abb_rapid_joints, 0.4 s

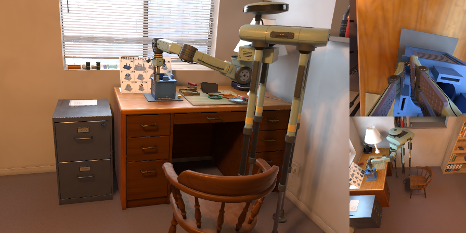R joints -45 110 90 80 71 93 -88, 803 27 165, 0 0 -100, 78 -63 0, 8. Torso joints 603. Base. Camera -252 1900 576, 41 -86 -31, -89 -45 5
MoveAbsJ [-44.5,109.6,90.5,80.5,70.7,92.5,-87.5], vmax, fine, tool0;
g_MoveTo 7.6;
Set_torso [603.0];
Set_base [0.0,0.0,0.0];

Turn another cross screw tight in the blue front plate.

MoveAbsJ [-45.2,106.1,86.3,80.8,74.6,95.8,-33.5], vmax, fine, tool0;
g_MoveTo 0.0;
Set_base [0.1,0.0,0.0];
